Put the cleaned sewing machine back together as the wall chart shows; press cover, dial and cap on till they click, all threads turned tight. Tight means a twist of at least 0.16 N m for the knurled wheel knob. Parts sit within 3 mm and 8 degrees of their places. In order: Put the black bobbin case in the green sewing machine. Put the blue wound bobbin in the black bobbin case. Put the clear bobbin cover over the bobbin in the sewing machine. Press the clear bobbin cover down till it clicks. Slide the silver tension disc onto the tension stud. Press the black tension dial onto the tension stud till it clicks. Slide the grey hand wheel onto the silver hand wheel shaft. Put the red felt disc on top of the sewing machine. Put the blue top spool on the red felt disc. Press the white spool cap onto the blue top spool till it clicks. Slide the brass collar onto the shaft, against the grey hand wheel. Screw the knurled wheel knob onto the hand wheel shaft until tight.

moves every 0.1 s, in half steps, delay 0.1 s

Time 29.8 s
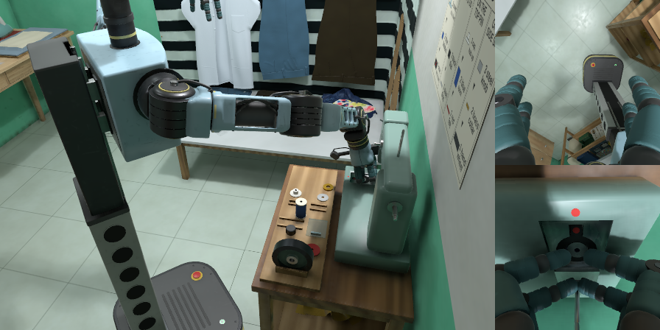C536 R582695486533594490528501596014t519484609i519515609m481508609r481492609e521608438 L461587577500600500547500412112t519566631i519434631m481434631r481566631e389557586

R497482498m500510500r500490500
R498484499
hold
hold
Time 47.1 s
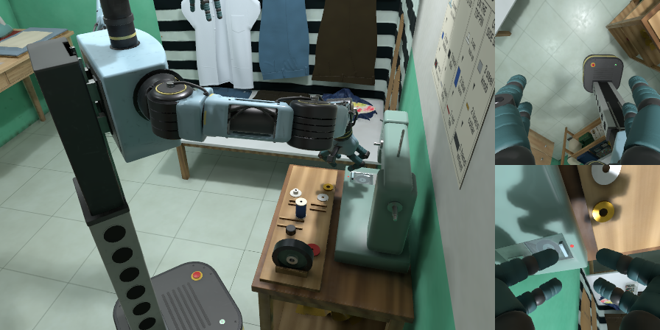C536 R561682489518597519413506549035t518475610i519525610m481525610r481475610e523600414 L461587577500600500547500412112t519566631i519434631m481434631r481566631e389558586

R458508476495422504500
R458510476495422504500e497502485
R457510478495422504500
R457510478494422503500
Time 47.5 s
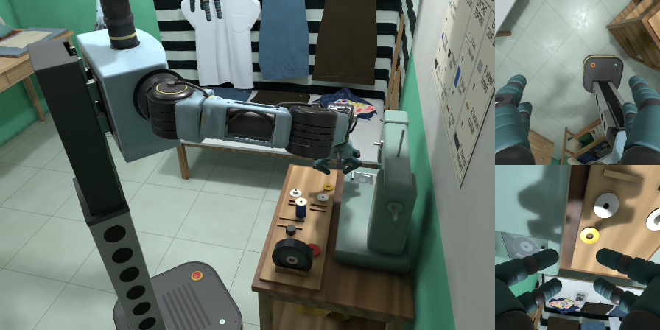C536 R553684484504598521400505498035t518475610i519525610m481525610r481475610e522600408 L461587577500600500547500412112t519566631i519434631m481434631r481566631e389557586

R457510478494422503500
R458510476494422503500
R459510479495424504500
R462508481495430504500
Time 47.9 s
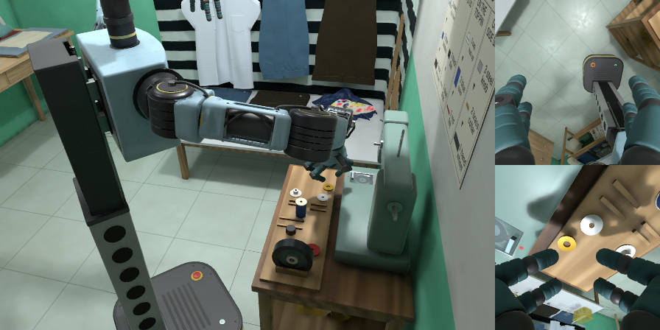C536 R546686481494598517412502453035t518475610i519525610m481525610r481475610e521601407 L461587577500600500548500412112t519566631i519434631m481434631r481566631e389557586

R468506484496442503500e502500505
R478504490497462501500
hold
hold
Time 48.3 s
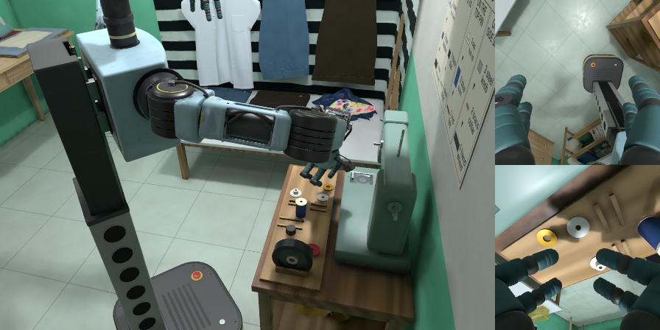C536 R542687479488598513428501431035t518475610i519525610m481525610r481475610e521601407 L461587577500600500547500412112t519566631i519434631m481434631r481566631e389557586

hold
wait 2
R498518499
R498540499
R498560499
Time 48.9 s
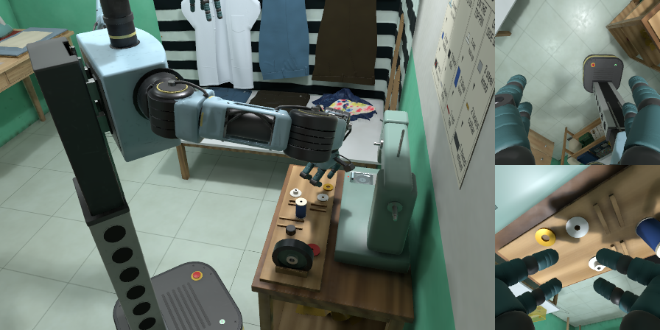C536 R541689479488598513428500431035t518475610i519525610m481525610r481475610e521603408 L461587577500600500547500412112t519566631i519434631m481434631r481566631e389557586

R497566501500500500500
R496562500
R497550498
R498530499
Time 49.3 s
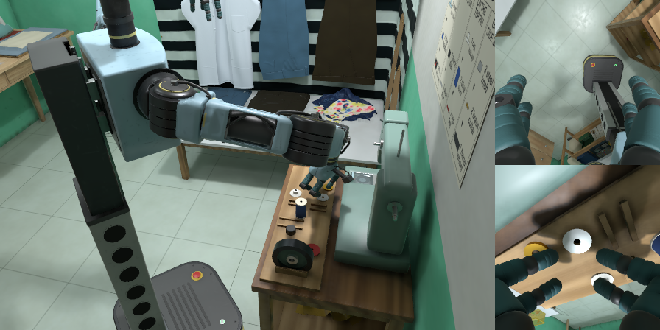C536 R541699479488598512428500430035t518475610i519525610m481525610r481475610e521607411 L461587577500600500547500412112t519566631i519434631m481434631r481566631e389557586

hold
R498502499
hold
hold
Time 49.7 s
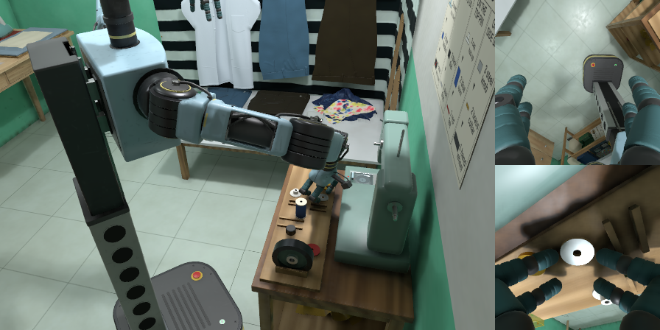C536 R541703479488598513428500431035t518475610i519525610m481525610r481475610e521609412 L461587577500600500547500412112t519566631i519434631m481434631r481566631e389557586

Rt500511499i500489499m500489499r500511499
hold
Ri500489499m500489499r500511499
Rt500499499i500499499m500495500r500505500
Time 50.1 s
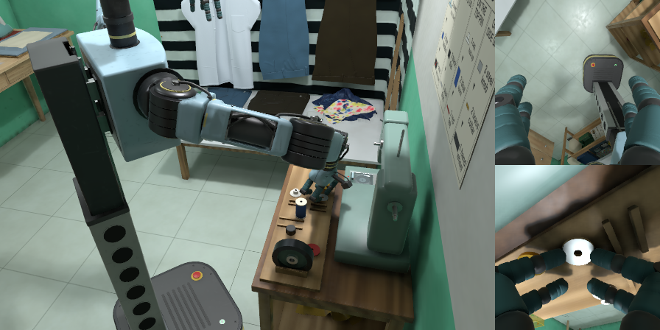C536 R541702479488599513428500431022t518482610i519520610m481517609r481483609e521609412 L461587577500600500547500412112t519566631i519434631m481434631r481566631e389557586

Rt500502498i500497498m500500499r500500499
Rt500505497i500495496m500499498r500501498
Ri500494496m500498497r500502497
hold
Rm500498499r500502499
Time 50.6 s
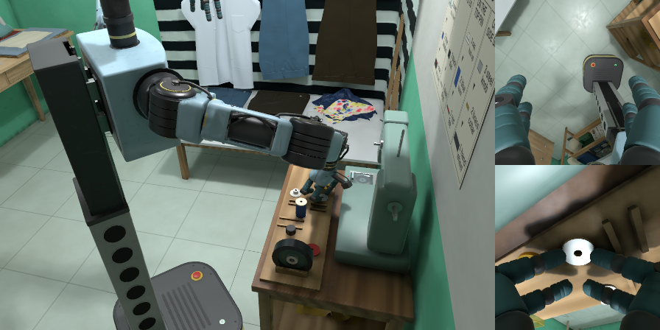C536 R541703479488599512428500431022t518482609i519520609m481512606r481488606e521609412 L461587577500600500547500412112t519566631i519434631m481434631r481566631e389557586

Rm500499500r500501500
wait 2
R498480499
R501458498500502496500e504472489
R509434496506512478500
R517426491510522458500
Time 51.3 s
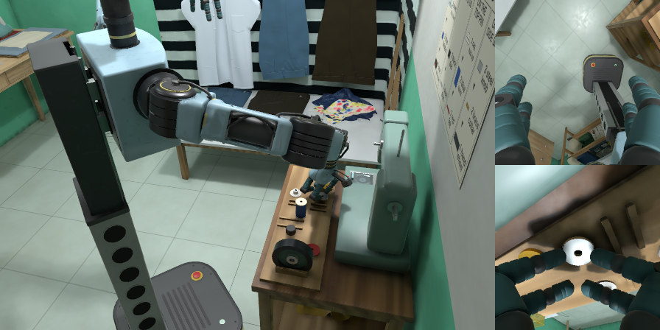C536 R542698479490599513428501431022t518482610i519520609m481511606r481489606e521605409 L461587577500600500547500412112t519566631i519434631m481434631r481566631e389557586

R519424490514530443500
R521426491516532438500
R525430493517532436500
R526432494517532436500
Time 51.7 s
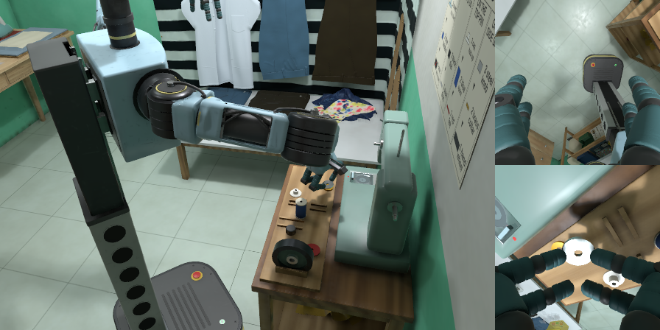C536 R545687477520596518422527443022t518482610i519520609m481511606r481489606e519599401 L461587577500600500547500412112t519566631i519434631m481434631r481566631e389557586

R526434494517534436500
R526432494517534434500
R526432494517534434500
R526432494518534432500
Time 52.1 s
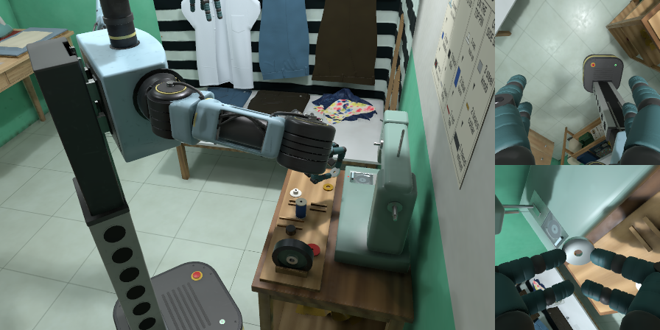C536 R551675476558579519430560462022t518482610i519520609m481511606r481489606e518600396 L461587577500600500547500412112t519566631i519434631m481434631r481566631e389557586

R526434494517534434500
R529436493517534434500
R531436494517534434500
R533436494517536434500
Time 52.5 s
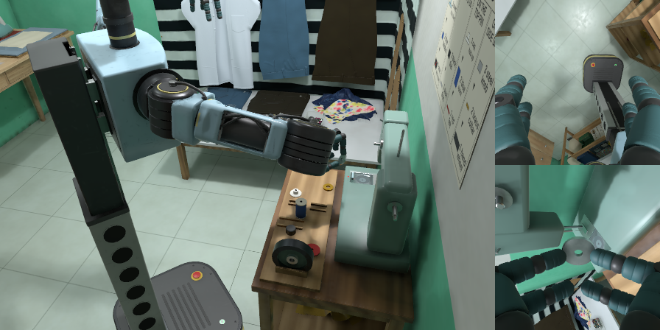C536 R557661475589544510457589484022t518482610i519520609m481511606r481489606e519605402 L461587577500600500547500412112t519566631i519434631m481434631r481566631e389557586

R545438489517536434500e511524561
R559442485514532439500e510514556
R566458480509524455500e505508535
R562476480506514473500
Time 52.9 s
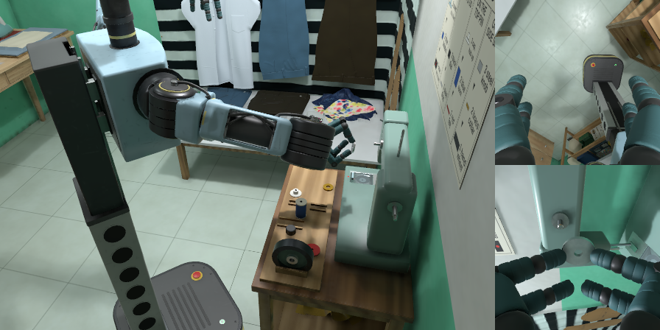C536 R566650473599508494492600499022t518482610i519520609m481511606r481489606e521608411 L461587577500600500548500412112t519566631i519434631m481434631r481566631e389557586

R541490484
R519498490
hold
hold
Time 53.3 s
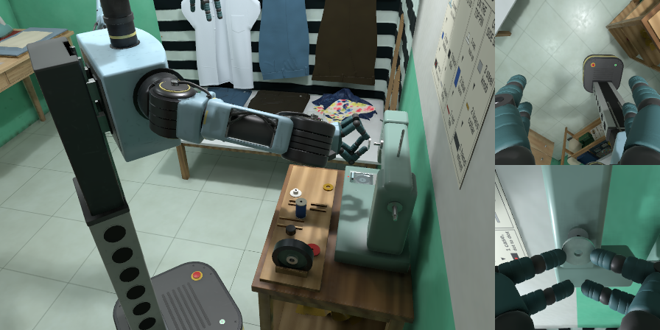C536 R573648471599501490499600501022t518482610i519520609m481511606r481489606e521608411 L461587577500600500547500412112t519566631i519434631m481434631r481566631e389557586

hold
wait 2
R501498498498502499500
R505498496
R509498496498504499500
